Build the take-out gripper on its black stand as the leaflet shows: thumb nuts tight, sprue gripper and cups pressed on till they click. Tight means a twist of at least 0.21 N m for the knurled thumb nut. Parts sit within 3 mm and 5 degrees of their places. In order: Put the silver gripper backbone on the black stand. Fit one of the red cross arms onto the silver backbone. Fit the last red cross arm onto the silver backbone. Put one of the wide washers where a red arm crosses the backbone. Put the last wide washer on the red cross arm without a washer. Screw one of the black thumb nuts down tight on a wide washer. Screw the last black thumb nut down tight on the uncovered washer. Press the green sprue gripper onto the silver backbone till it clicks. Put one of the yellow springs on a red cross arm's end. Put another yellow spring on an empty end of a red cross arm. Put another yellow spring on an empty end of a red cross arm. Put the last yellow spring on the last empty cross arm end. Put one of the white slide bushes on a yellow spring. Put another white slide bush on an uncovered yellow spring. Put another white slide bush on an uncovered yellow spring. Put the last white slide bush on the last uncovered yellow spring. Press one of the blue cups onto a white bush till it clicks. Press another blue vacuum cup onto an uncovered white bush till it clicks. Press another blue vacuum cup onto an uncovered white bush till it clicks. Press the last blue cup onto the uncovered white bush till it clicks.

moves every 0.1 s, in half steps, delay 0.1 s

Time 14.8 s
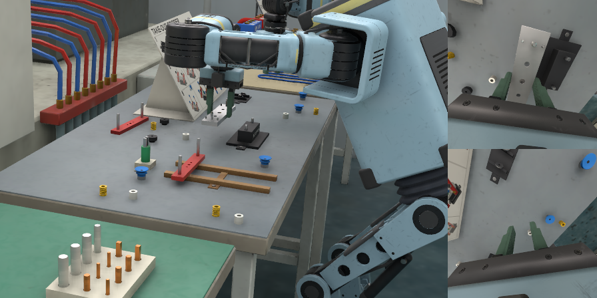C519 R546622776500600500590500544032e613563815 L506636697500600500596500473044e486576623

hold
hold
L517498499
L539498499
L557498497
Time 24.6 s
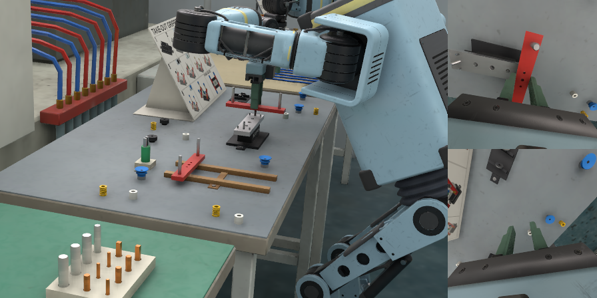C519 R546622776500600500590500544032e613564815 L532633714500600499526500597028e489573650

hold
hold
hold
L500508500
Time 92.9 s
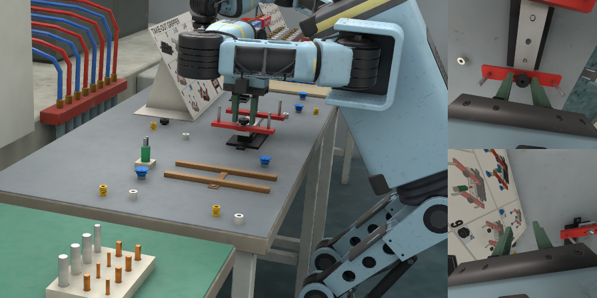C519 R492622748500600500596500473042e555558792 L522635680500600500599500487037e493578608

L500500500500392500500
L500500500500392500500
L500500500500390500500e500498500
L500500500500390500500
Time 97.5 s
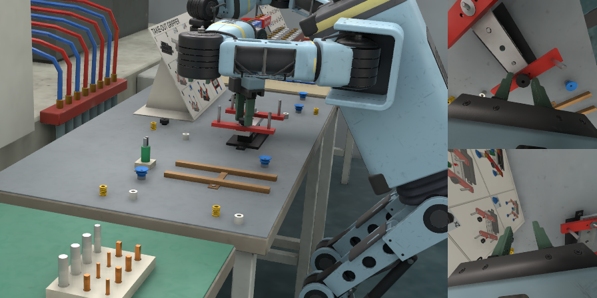C519 R490625738500600500596500473042e549559786 L522635680500600500547500412039e493578608

R478532399e447510424 L488456489500498500497
R480536400 L462460470500490500500
R477536405 L432478447500480500500
R462542441 L415494436500476500500
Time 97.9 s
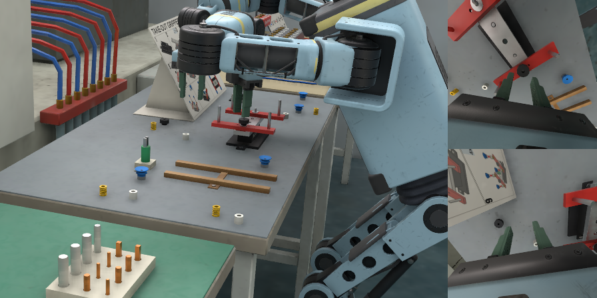C519 R485633714500600500596500473042e535564766 L517628675499600500551501414036e495575599

R447544486 L410502433498476499500
R440542532 L412506434498474499500e522502423
R443536560 L413508435500474500500e524500432
R453526560 L415506433501474503500
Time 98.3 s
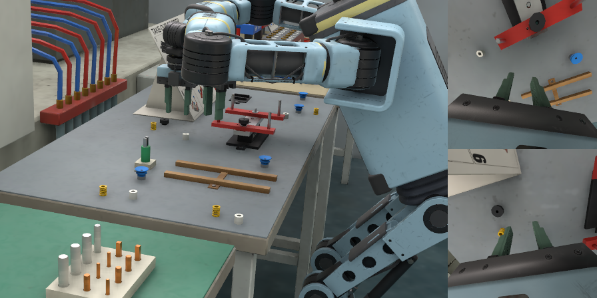C519 R475641712501600500596500473042e532570760 L500628662501600500565500424036e498576585

R464520546 L413506432499474502500
R479512524 L413506432500474500500
R491506511 L413506432500476500500
L420506437499478502500
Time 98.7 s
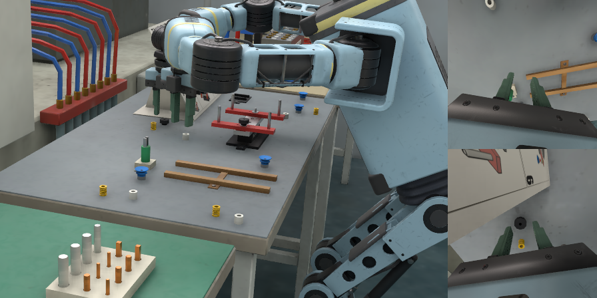C519 R468646722501600500596500473042e532575761 L481630648500600500578500438036e503577574

L428506445499482502500e509500482
L444506458499488502500e504496493
L461504472
L480502487
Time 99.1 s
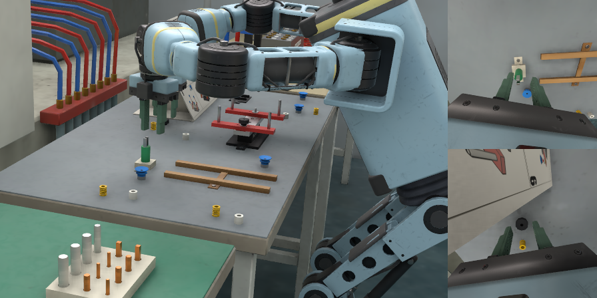C519 R468646722500600500596500473042e532575761 L466631636501600500586500449036e505577570

hold
R500498500
hold
R500502500
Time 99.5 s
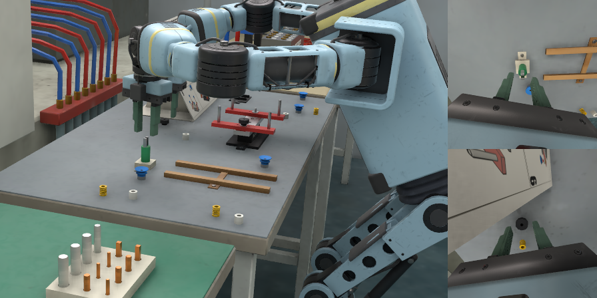C519 R467646722500600500596500473042e532574760 L463631634500600500586500449036e505577569

R499516502
R499530502
R499526502
R500512500500500500472
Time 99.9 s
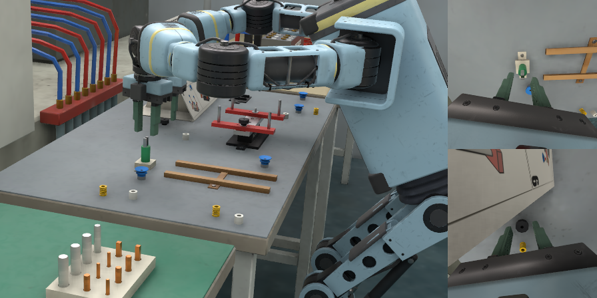C519 R467649722500600500596500473042e532576760 L463631634500600500586500449036e505577569

hold
hold
hold
R500496500
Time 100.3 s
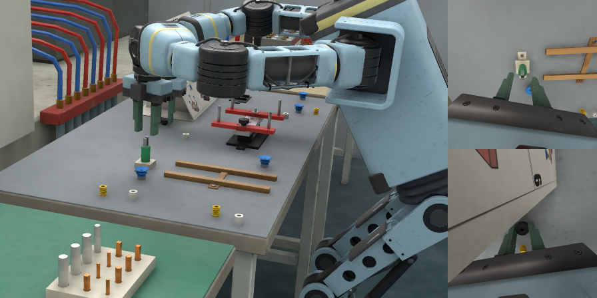C519 R467651722500600500596500473026e531577760 L463631634500600500586500449036e505577569

R504478498500498500500
R511458495500490500500
R529450488500468500500
R550452483500448500500
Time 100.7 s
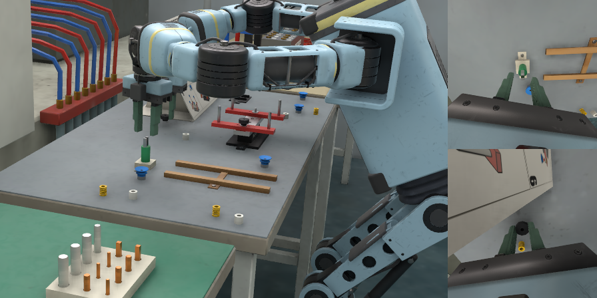C519 R469645721500600500598500479025e533573763 L463631634500600500586500449036e505577569

R558460478500436500500
R556468477500432500500
R555474479499432497500e513474521
R557474480499432497500
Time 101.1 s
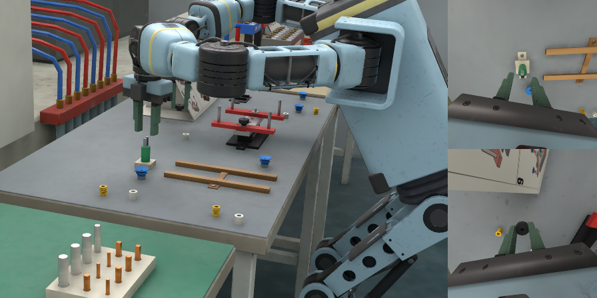C519 R479637717499600500598501521025e535568768 L463631634500600500586500449036e505577569

R556472477500432500500
R555472479500432500500
R555472479498432499500
R555474482499434497500 L500500500
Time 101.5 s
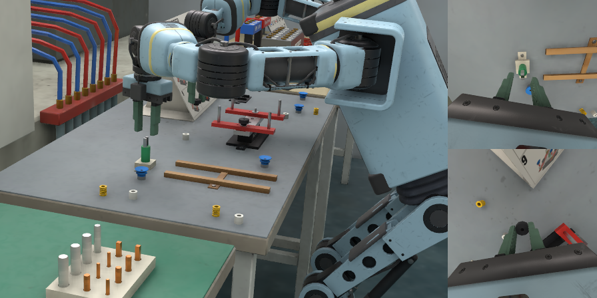C519 R491631712499600500575501566025e538563772 L463631634500600500586500449036e505578569

R556474484501432498500
R556474492500432500500e515482517
R557476502500432500500
R558480507500432500500
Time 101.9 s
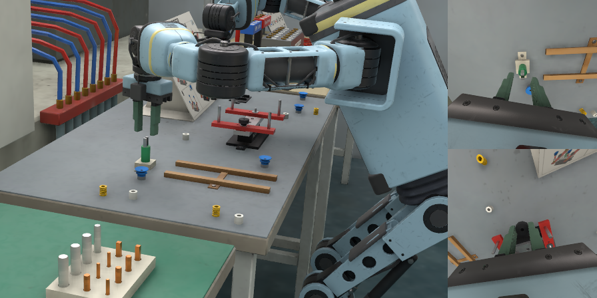C519 R503625709499600500533500595025e541560776 L463631634500600500586500449036e505578569

R557486512498434499500
R559496513499434497500
R559510513501436498500e518502527
R557522512500442500500
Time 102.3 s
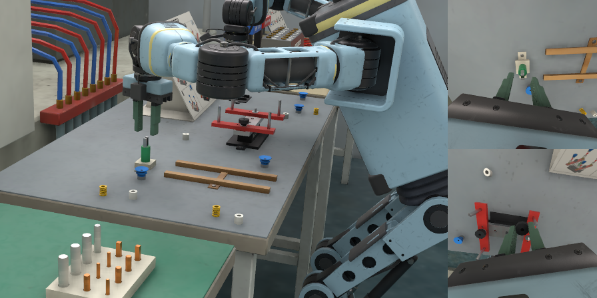C519 R516623711500600499483501598025e545560782 L463631634500600500586500449036e505578569

R547532509500464500500
R532536507500484500500
R517526504
R506512502
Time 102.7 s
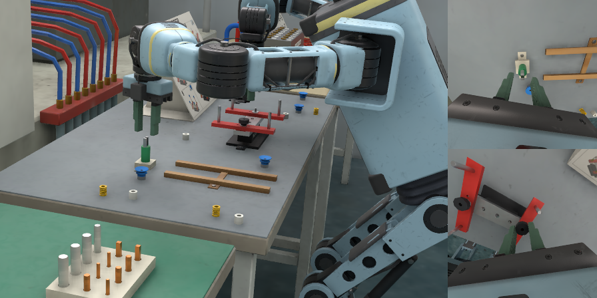C519 R526629713499600500455500589025e548563787 L463631634500600500586500449036e505578569

hold
hold
R500500500
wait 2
R513502502
R524502504
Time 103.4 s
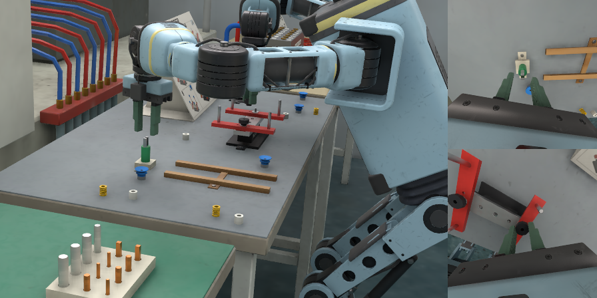C519 R527630714499600500455500589025e548564787 L463631634500600500586500449036e505578569

R524504504501500498500
R521504502
R512506501
R503508499
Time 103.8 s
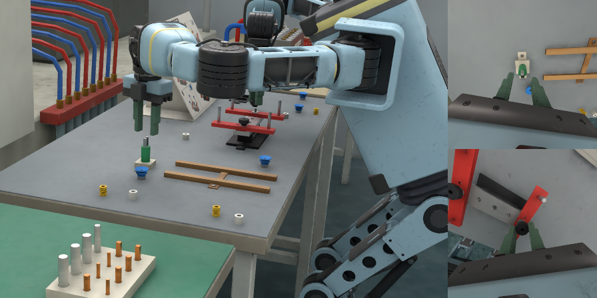C519 R532631714500600500455500589025e549564788 L463631634500600500586500449036e505578569

R498510499
R497510498
R498508499
R498510499
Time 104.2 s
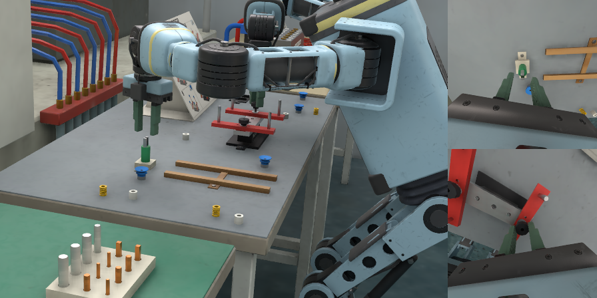C519 R532632714500600500455500589025e549565788 L463631634500600500586500449036e505578569

hold
hold
hold
hold
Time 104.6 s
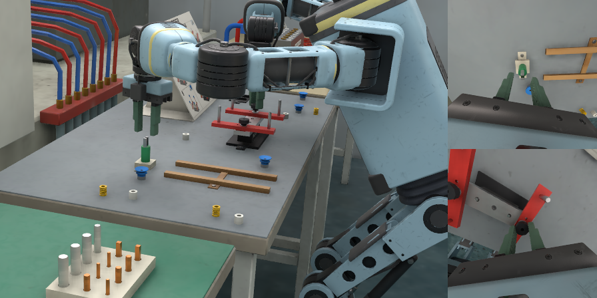C519 R532634714500600500455500589025e548566788 L463631634500600500586500449036e505578569

R501502503
R501504503500506500500
R501504503500542500500e502498501
R501504503501582498500
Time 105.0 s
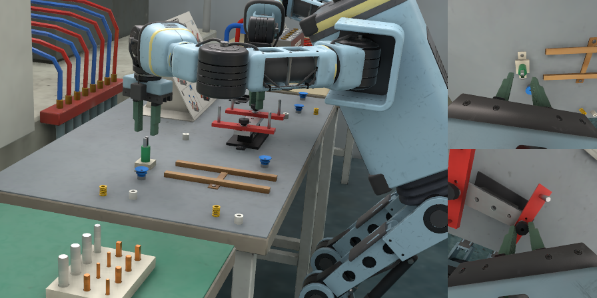C519 R532634714500600500456500590025e548566788 L463631634500600500586500449036e505578569

R499504502501600498500e500496500
R501504503501606498500
R499504504501606498500e502496501
R499504504501604498500
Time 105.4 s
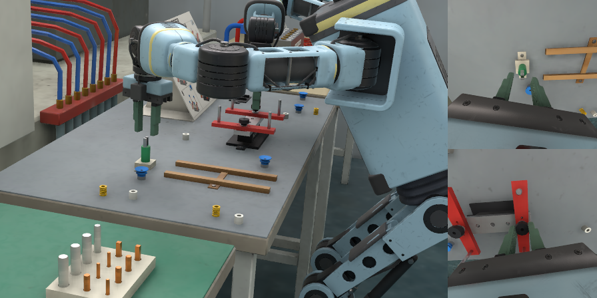C519 R532634714500600500522500598025e548565788 L463631634500600500586500449036e505578569

R499504504500606500500e503492502
R499504504500606500500
R499504504501604498500
R499504504501606498500e502494501
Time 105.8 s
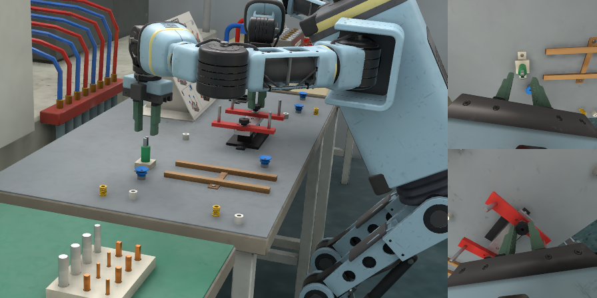C519 R532634714500600499584501555025e549564787 L463631634500600500586500449036e505578569

R499504504503606499500
R501504506504604498500
R501504506501604498500e501492498
R501504506501604498500
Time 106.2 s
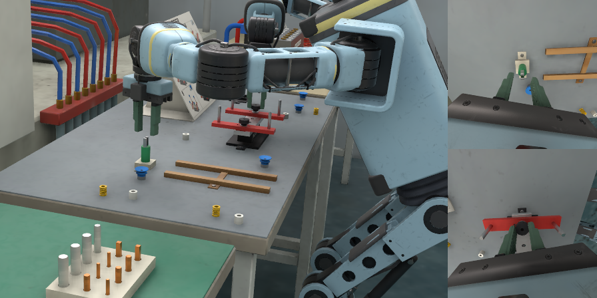C519 R532634713499600500598501481025e549563787 L463631634500600500586500449036e505578569

R501504506502606497500
R501504506502606497500e499494497
R501504506502606497500
R502504504502604497500
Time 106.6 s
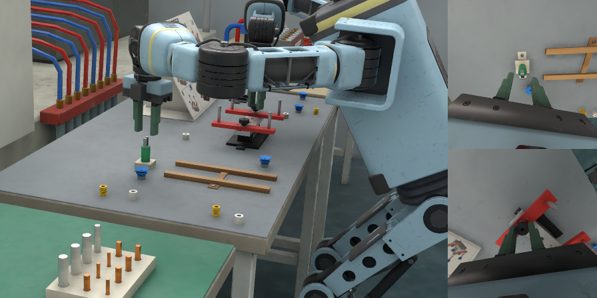C519 R531634714499600499549500413025e549561787 L463631634500600500586500449036e505578569

R502504504502606497500e499492497
R502504504502604497500
R502504504501604498500
R502504504501606498500e501492498
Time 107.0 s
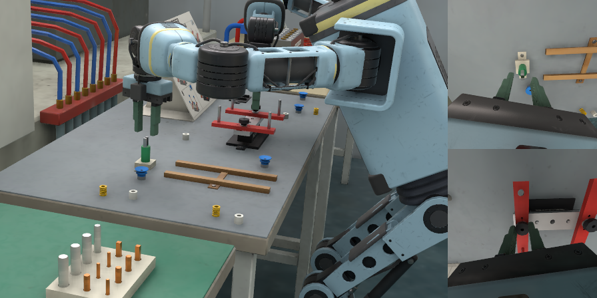C519 R531634714500600500483500401025e549559786 L463631634500600500586500449036e505578569

R502504504501606498500
R502504504501604498500
R502504504501606498500e501490498
R502504504501598498500
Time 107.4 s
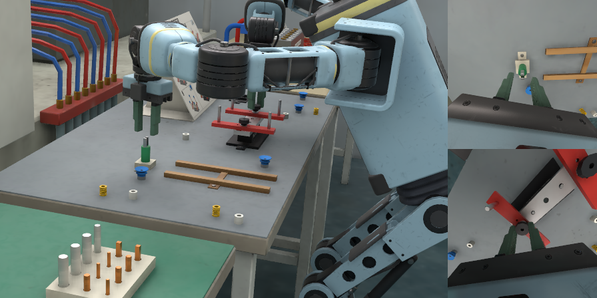C519 R531634714499600500419499441025e549558786 L463631634500600500586500449036e505578569

R501504503501562498500
R501504503499522497500
hold
R501504503501502498500
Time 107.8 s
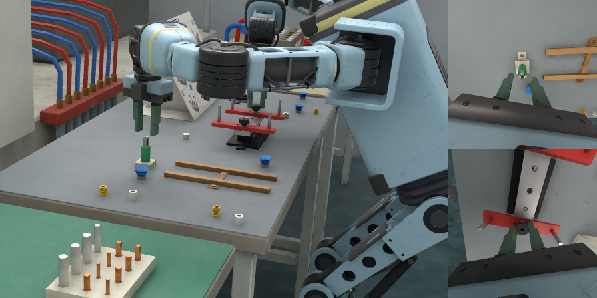C519 R532634714499600500401499484025e549557786 L463631634500600500586500449036e505578569

hold
hold
R500500500500500500500
hold
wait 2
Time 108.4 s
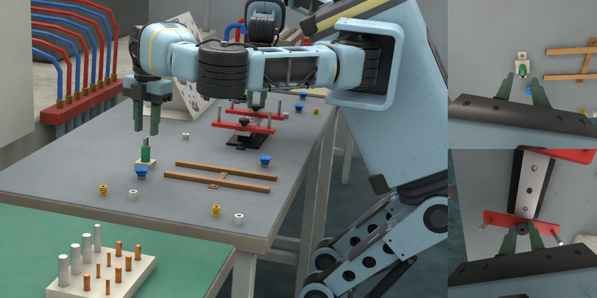C519 R532634714499600500401499485025e549557786 L463631634500600500586500449036e505578569

R501502503501498498511
R501504503501490498500
R501504503500452500500
R500502500500412500500
R500500500500394500500e499504502
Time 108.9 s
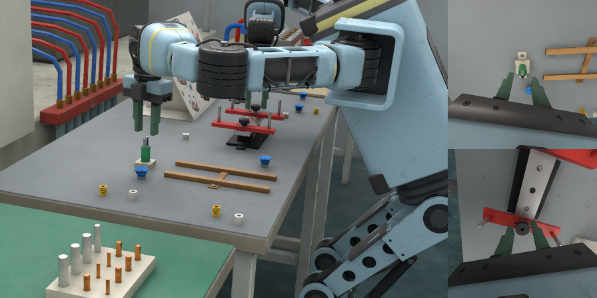C519 R532635714500600500405500469036e549558786 L463631634500600500586500449036e505578569

R501500498500392500500
R500500500499390502500
R500500500497392501500e500508500
R500500500500390500500
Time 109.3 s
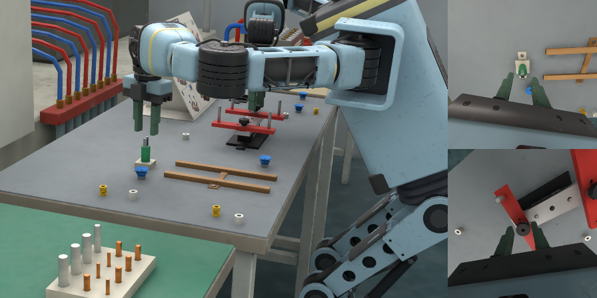C519 R532635714500600500456500410036e549560786 L463631634500600500586500449036e505578569

R500500500500392500500
R500500500497390501500e502508504
R500500500497392501500
R500500500499392502500
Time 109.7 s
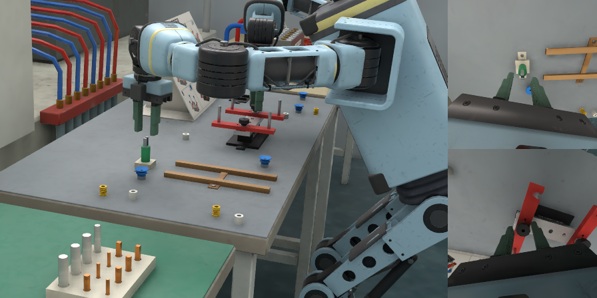C519 R532635714500600500535500406036e549561787 L463631634500600500586500449036e505578569

R500500500499390502500e500504500
R500500500500390500500
R500500500500392500500
R500500500499390502500e500506500
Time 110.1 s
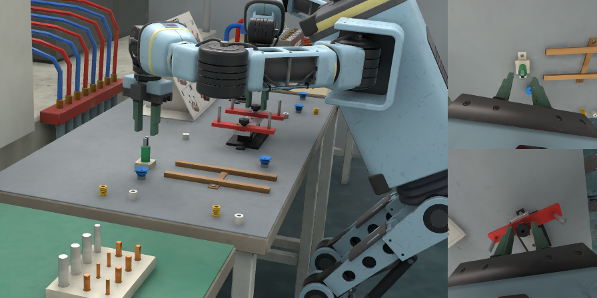C519 R532634714500600500592500461036e549562787 L463631634500600500586500449036e505578569

R500500500499392502500
R500500500500390500500
R500500500500390500500e498506499
R500500500498392499500
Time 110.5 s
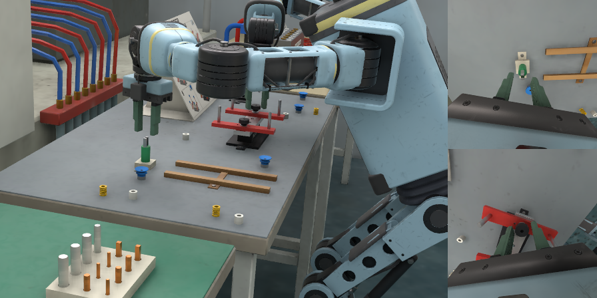C519 R532634714500600500591500541036e548564787 L463631634500600500586500449036e505578569

R500500500498392499500
R500502500499392502500e502502501
R500500500499390502500
R500500500500390500500
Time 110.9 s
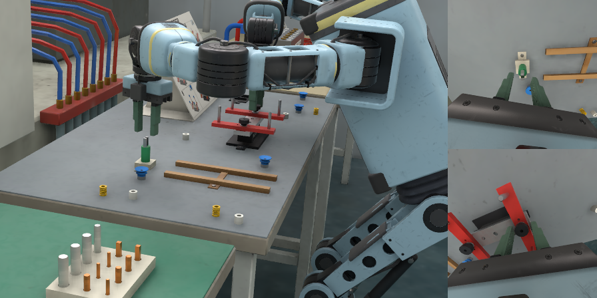C519 R532635714500600500534500594036e549565788 L463631634500600500586500449036e505577569

R500500500500390500500e497506501
R500500500499392502500
R500500500499392502500e500502500
R500500500500392500500
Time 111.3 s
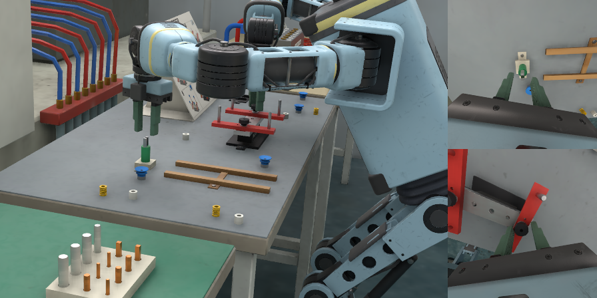C519 R532635714500600500446500584036e549567788 L463631634500600500586500449036e505578569

R500500500500398500478
R500500500500438500500
R500500500500486500500
R500500500500544500500e499490497
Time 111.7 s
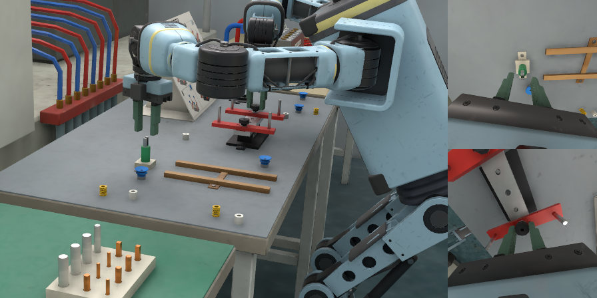C519 R532634714500600500409500541027e548568788 L463631634500600500586500449036e505578569

R500500500500588500500
R500500500501608498500
R499500502501610498500e500494500
R499500502501610498500
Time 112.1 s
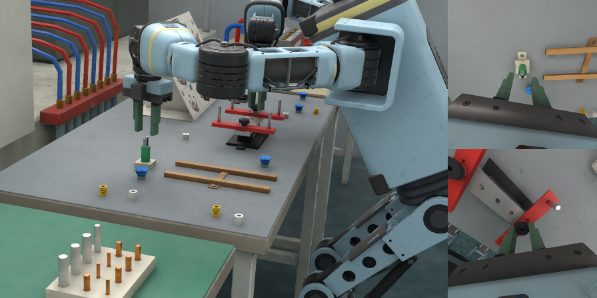C519 R532634714500600500442500581026e548567788 L463631634500600500586500449036e505578569

R499500502501610498500
R498500503503610499500e499494497
R498500503503610499500
R498500503502610501500e501490498
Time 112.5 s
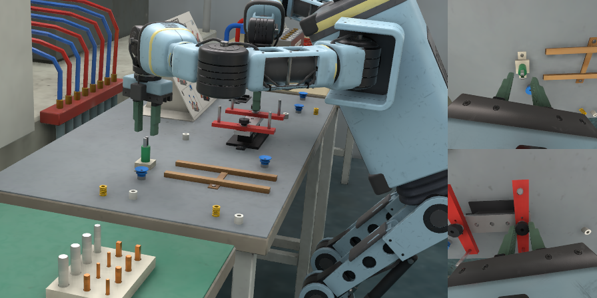C519 R532635714500600500529500596026e548566788 L463631634500600500586500449036e505577569

R498500503503610499500
R498500506503610499500
R498500506503610499500e502492501
R498500506503610499500
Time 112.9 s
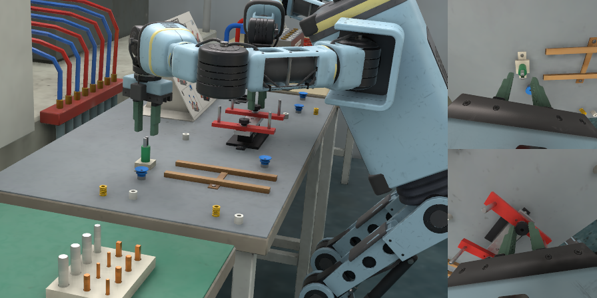C519 R532635713500600499585501553026e548565788 L463631634500600500586500449036e505578569

R500500507503610499500e501488496
R500500507501610498500
R501500506501610498500
R501500503503610499500e500490500
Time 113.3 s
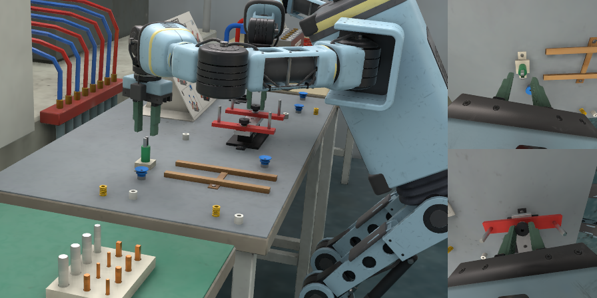C519 R532635714499600499593500464025e549563787 L463631634500600500586500449036e505578569

R501500503502610497500
R502500504502610497500e501486498
R502500504501610498500
R502500504503610499500
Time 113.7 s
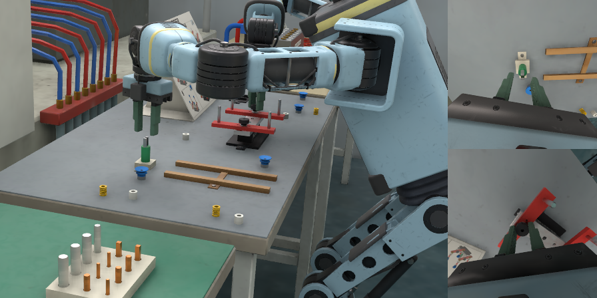C519 R532635714500600499547500412025e549562787 L463631634500600500586500449036e505578569

R502500504502610497500e499494497
R501500503501610498500
R502500504501610498500e501492498
R502500504501610498500
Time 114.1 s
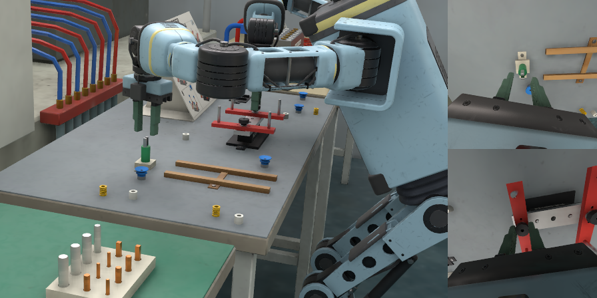C519 R532635714499600500459500409025e548560786 L463631634500600500586500449036e505578569

R502500504501610498500e503486499
R502500504501610498500
R501500503501602498500
R501500503499566497500
